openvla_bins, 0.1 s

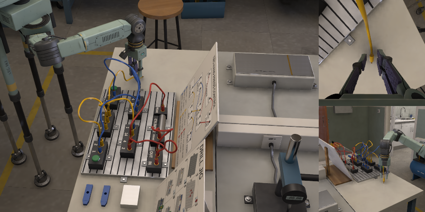R -101 -151 1857, 0 74 67, -70 -48 53, 28. Base. Camera 1199, -2 -73 -68

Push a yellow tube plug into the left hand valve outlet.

128 131 130 128 128 128 59 128 128 128
